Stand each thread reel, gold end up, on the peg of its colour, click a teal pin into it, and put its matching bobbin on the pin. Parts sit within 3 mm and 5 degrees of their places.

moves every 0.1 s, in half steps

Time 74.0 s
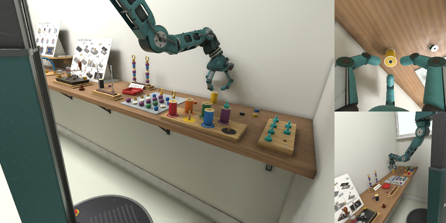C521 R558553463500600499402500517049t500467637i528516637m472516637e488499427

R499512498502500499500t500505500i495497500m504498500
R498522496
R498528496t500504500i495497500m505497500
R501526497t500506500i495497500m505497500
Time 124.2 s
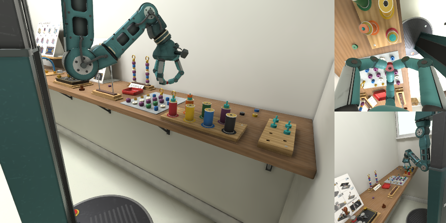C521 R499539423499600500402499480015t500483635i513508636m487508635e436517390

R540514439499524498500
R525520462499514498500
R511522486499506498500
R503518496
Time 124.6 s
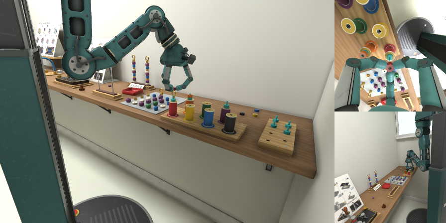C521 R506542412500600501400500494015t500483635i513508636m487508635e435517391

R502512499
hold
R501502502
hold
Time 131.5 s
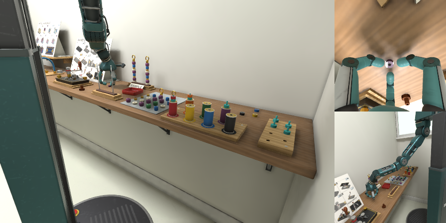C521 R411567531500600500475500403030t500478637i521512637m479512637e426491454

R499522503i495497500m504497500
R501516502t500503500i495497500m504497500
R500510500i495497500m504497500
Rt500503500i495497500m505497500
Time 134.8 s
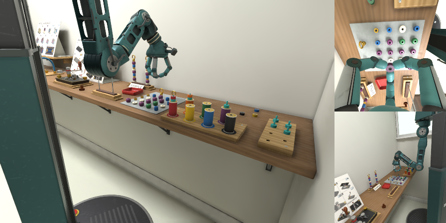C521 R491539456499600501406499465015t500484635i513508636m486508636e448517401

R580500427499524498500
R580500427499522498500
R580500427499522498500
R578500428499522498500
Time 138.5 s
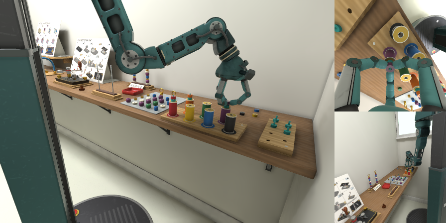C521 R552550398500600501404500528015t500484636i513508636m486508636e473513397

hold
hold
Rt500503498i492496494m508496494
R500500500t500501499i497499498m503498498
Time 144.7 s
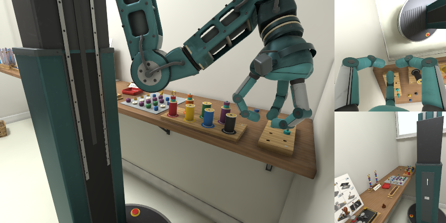C521 R553537332499600500475500597027t500478636i519511636m481511636e494516357

B521500487
hold
hold
hold
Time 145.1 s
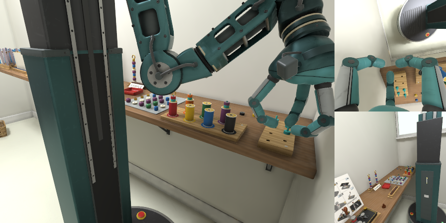C521 R556537327500600500478500597027t500478636i519511636m481511636e498516354

hold
hold
hold
hold
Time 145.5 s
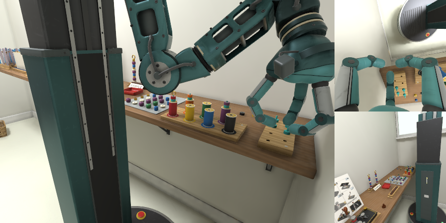C521 R556537327500600500478500597027t500478636i519511636m481511636e498516354

hold
R500486508500498500500
R505476518500494500500
R516480541500488498500
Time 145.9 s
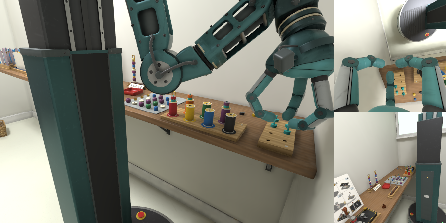C521 R556534329500600499476501597027t500478636i519511636m481511636e499515354

R522490563500482498500
R531496582500478498500
R538498595500476498500
R548500597502474496500
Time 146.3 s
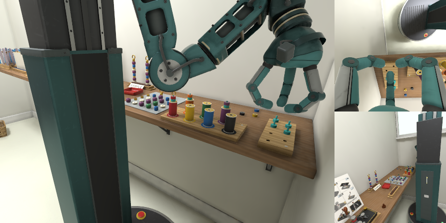C521 R562533345501600499461502592027t500478636i519511636m481511636e502515358

R558500594502474496500
R569504586502474496500
R575508579500472496500
R580520571500472496500
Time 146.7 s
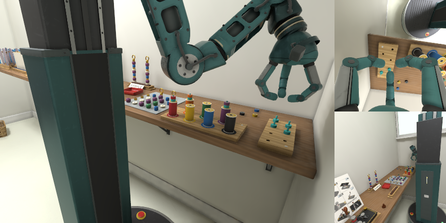C521 R574533362504600500446502584027t500478636i519511636m481511636e511512365

R580534563500474496500
R573554549502474496500
R560570536502476496500
R537574520500480496500
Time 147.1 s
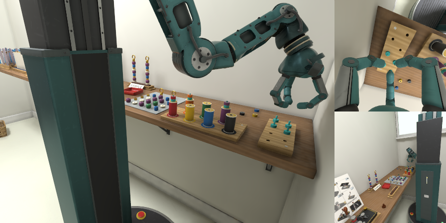C521 R592544376505600500429503571027t500478636i519511636m481511636e517509368

R517568509500484496500
R506552502500490496500
R500536498
R500520498
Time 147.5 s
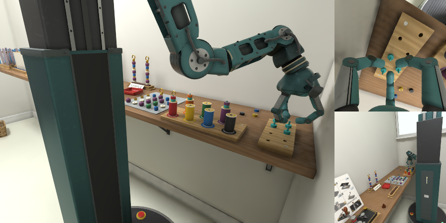C521 R594555377506600500424505565027t500478636i519511636m481511636e515510368

R500508498
hold
hold
hold
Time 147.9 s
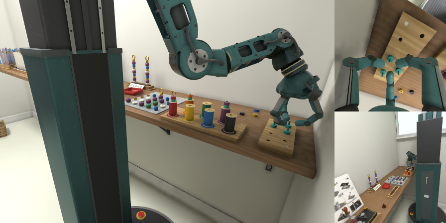C521 R594556377507600501424505565027t500478636i519511636m481511636e515510368

R502508500496500500500
R502518498494500502500
R502528498494500502500
R502530500
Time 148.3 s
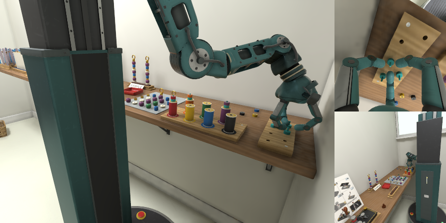C521 R595561377506600497424507565027t500478636i519511636m481511636e515510368

R502526500498500500500
R500518500
R500510500
hold
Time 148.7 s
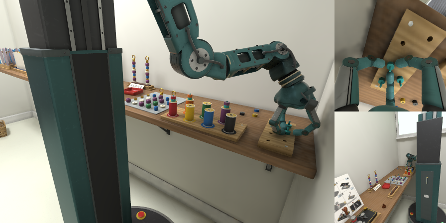C521 R595564377506600496424507565027t500478636i519511636m481511636e515509369

R500500500
hold
Rt500503500i498499500m502499500
Rt500505500i496498500m504498500
R498502500
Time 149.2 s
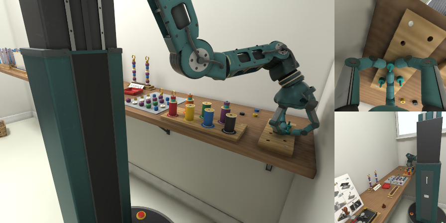C521 R595564377506600496424507565022t500482636i517510636m483510636e515509369

Rt500504500i496498500m504498500
Rt500503501i496498500m504498500
Rt500503501i496498500m504498500
Rt500498500i496498500m504498500
Rt500501499i498499499m502499499
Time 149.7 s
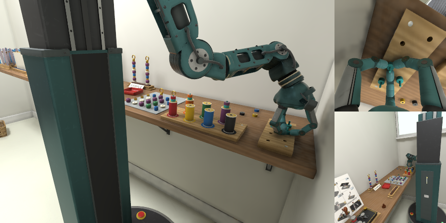C521 R594564377506600496424507565014t500484637i514508637m487507637e515510368

R500498500t500505496i493496494m507496494
R500484500t500509494i489494491m511494491
R500466500500498500500t500506496i492495494m508495494
R494446504500494500500i492495494
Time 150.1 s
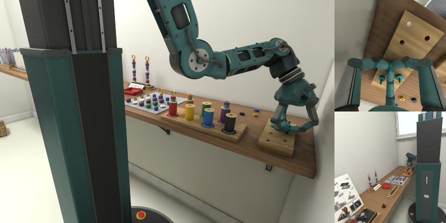C521 R594561377506600497424507564012t500486635i513507636m488507636e515510368

R482432507500490500500t500505498
R457426513500486502500t500505497i491495493m508495494
R433432522500484502500t500506497i490494493m509494493
R414450531500482502500t500507496i489493491m511494492
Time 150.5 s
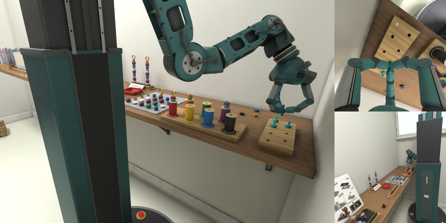C521 R586546380507600497418507557012t500486635i513507636m488507636e510512368

R402468534500482502500i488493491m511493491
R396484536500482502500
R394494536500482502500
R392500535500482502500
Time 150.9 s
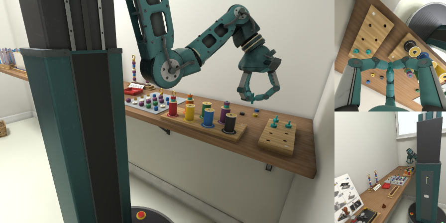C521 R567541386507600498412507547012t500486635i513507636m488507636e495516366

R392502537500482502500
R394502538500482502500
R394502538500482502500
R396502536500482502500
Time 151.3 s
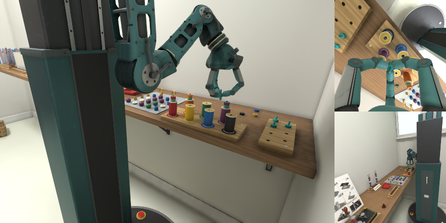C521 R542541395508600498406508533012t500486635i513507636m488507636e483518359

R400504534500482502500
R414510531500486502500
R430516524502488502500
R459522516502492502500
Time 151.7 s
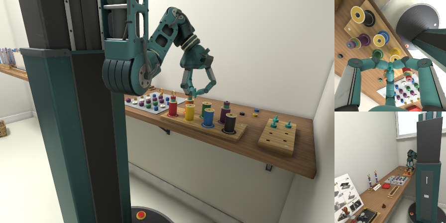C521 R524543401508600499403508522012t500486635i513507636m488507636e479517352

R484524505
R496518502t500505497i490494492m510494493
R500510502t500504498i492495493m508495494
Ri492495493
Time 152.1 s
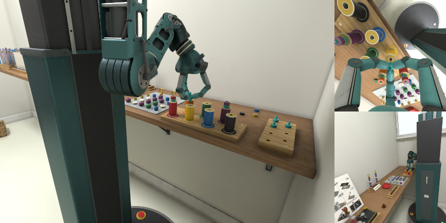C521 R521546402507600500402507521012t500486635i513507636m488507636e478517350

R500502500i492495493
Ri491494493
hold
hold
R500504498
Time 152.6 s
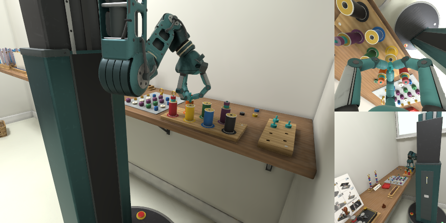C521 R521547402507600500402507521012t500486636i513507636m488507636e478517350

R502508496
R502510496
R500510498
R500510500
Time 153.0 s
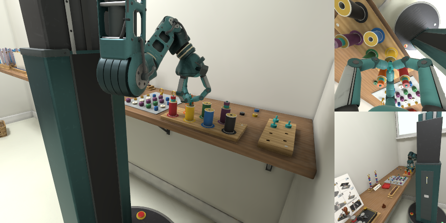C521 R522549401507600500402507521013t500485636i513507636m488507636e478517349

R500510500
R500512500
R500512500
R500514500i490493492m509494492
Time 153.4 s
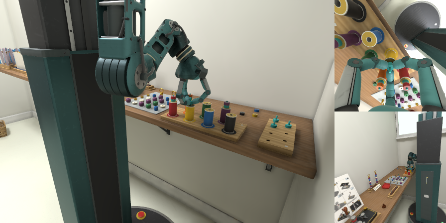C521 R521551402507600500402507521013t500485635i513507636m488507636e477517348

R502514500i491494493m509495493
R502516500i490493493
R500518498t500506497i489493492m511494492
R500518498t500507496i488492491m512493491
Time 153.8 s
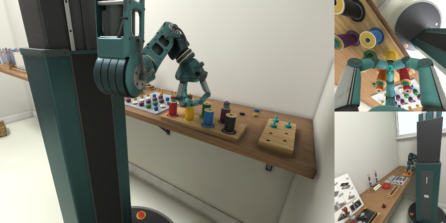C521 R522552402507600500402507521013t500485635i513508635m488507635e477517347

Rm512493492
R500510500
R500504500t500507497i488492492
R500500500
R500496500
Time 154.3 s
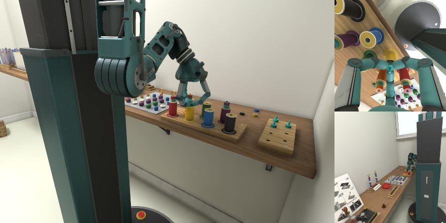C521 R522552402507600500402507521013t500485635i513507635m488507635e477517347

R500494500
Rt500505498i491494493m509495494
Rt500504498i492494493m508495494
Ri492494493
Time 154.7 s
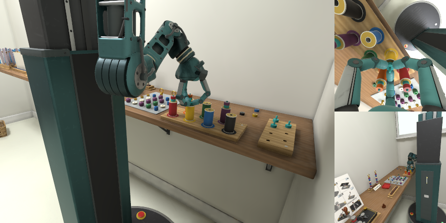C521 R521552402507600500402507521013t500485636i513507636m488507636e477517348

Ri492494493
hold
hold
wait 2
R500502498t500503498i494495495m506496495
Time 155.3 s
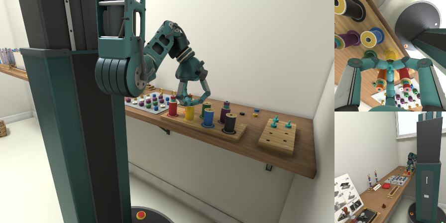C521 R522552402507600500402507521013t500485636i513507636m488507636e477517348

R500506500t500501499i498498498m502499498
Rt500499500i501500500m499500500
R500498500t500499500i501501500m499501500
R500484500t500498500i502501500m498501500
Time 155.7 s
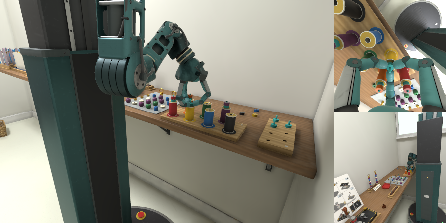C521 R522552402507600500402507521015t500484636i514508636m487508636e477517347

R504470498t500497500i502501500m498501500
R520460497500502500500t500495500i504502500m495503500
R539460492500506502500
R567474488500508502500
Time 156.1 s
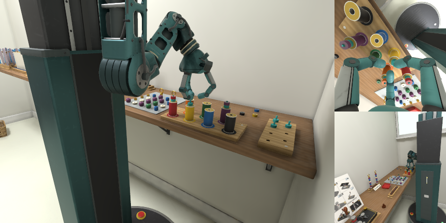C521 R526545401506600500403506523024t500479636i517510636m483510636e478517352

R591492484500510502500
R605500480500512502500
R607500481500514502500
R607498481500514500500i501500500
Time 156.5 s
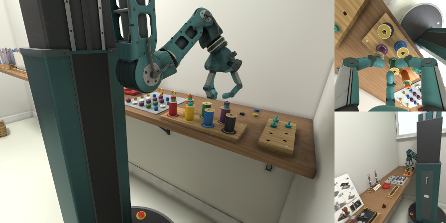C521 R546543397504600500405504531026t500478636i518510636m481511636e486517362

R607500481500512500500
R607502481500512500500
R608506479500512500500
R605514480500514500500
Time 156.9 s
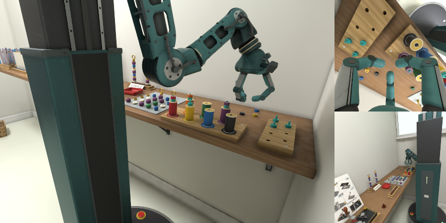C521 R569544392502600500408502539027t500478636i519511636m481511636e500514369

R601524480500514502500
R589542483500512502500
R573560488500512500500
R542568495500508498500
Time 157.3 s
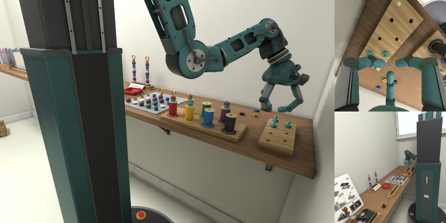C521 R586550389500600499412500547027t500478636i519511636m481511636e514510371

R516564497500506498500
R502552500
R500536502
R498520502
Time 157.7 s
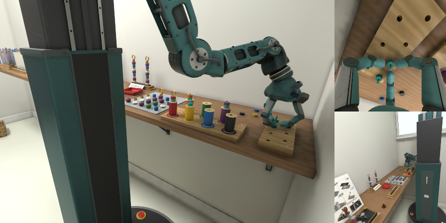C521 R590562388500600499414500550027t500478636i519511636m481511636e515509371

hold
R500502500
hold
Rt500503500i498499500m502499500
R498502500t500505500i496498500m504498500
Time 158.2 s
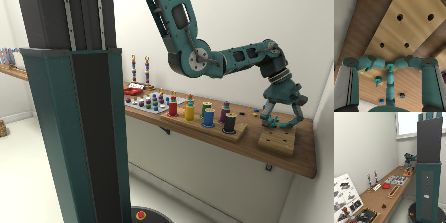C521 R590564388500600499414501550026t500479636i519511636m481511636e514509371

hold
R498502500t500504500i496498500m504498500
Rt500503500i496498500m504498500
Rt500503500i496498500m504498500
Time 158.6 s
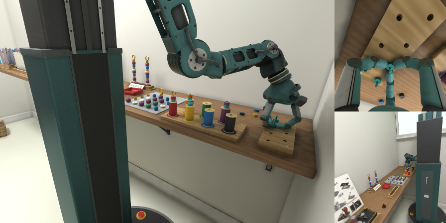C521 R590565388500600499414501550016t500484636i514508636m486508636e514510371

Rt500498500i501500500m504498500
Rt500499500i499499500m501500500
R500498500t500503497i494497496m505497496
R500486498t500507496i490494493m508495493
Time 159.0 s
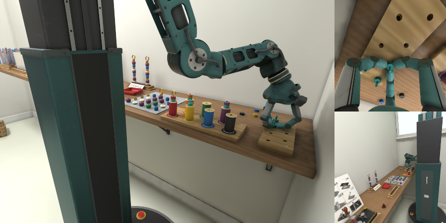C521 R590565388500600499414501550015t500483636i514508637m488507637e514510371

R500470500t500507496
R496454502500496500500
R488440505500492500500
R469432510500490500500
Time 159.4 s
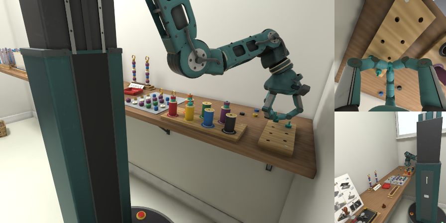C521 R589555389501600499412501548012t500485635i512507636m488507635e514510371

R451430519500488502500t500506496i491495493m509495493
R430444528500486502500t500507496i489494493m510494493
R416460533500486502500t500508495i488493491m511493491
R406478536500486502500
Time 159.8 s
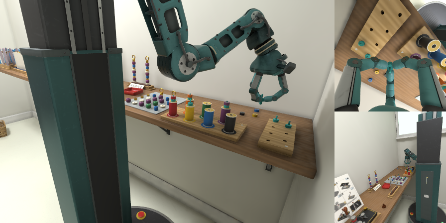C521 R575543394501600500408501539012t500485635i512507636m488507635e506512371

R404488536500486502500
R403496538500486502500
R405500538500486502500
R408502536500486502500
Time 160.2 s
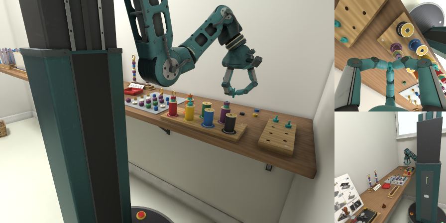C521 R555541402501600499404501529012t500485635i512507636m488507635e495516369

R412504533502488502500
R428510528502490502500
R447518521500490502500
R469522512
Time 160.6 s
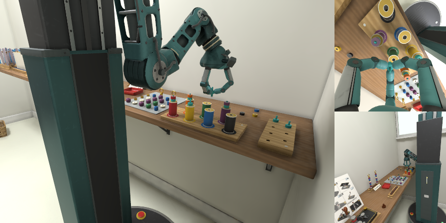C521 R539543408501600500402501521012t500485635i512507636m488507635e487517365

R488520505t500505497i492496494m508496495
R500514502i491496494
R500510500i491496494
R500506500i491496494
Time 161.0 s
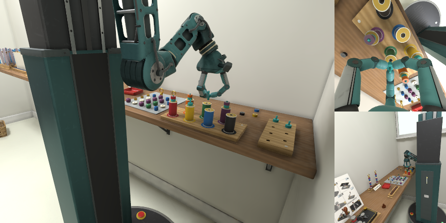C521 R538546409500600500402500521012t500485635i512507636m488507636e486517364

hold
hold
R500500500
R498504500
R498510500t500506497i491496494
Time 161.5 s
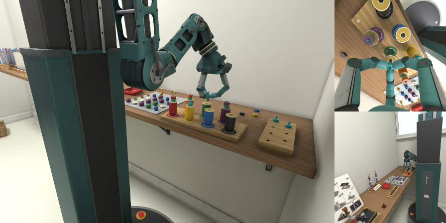C521 R538547409500600500402500521012t500485635i513507636m488507636e486517364

R498512500i490496493m508495494
R498510500t500506496i490496493
R500510500i490496493
R500510500i490496493
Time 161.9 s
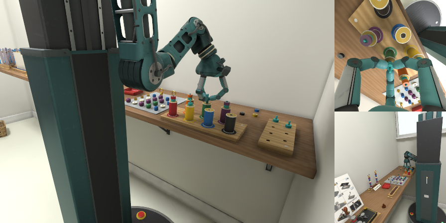C521 R537550409500600500402500521013t500485636i513507636m488507636e485517363

R500512500i490496493
R500512500t500508496i488495492m510494493
R500514498t500509495i487494491m511494492
R500514498i487494491
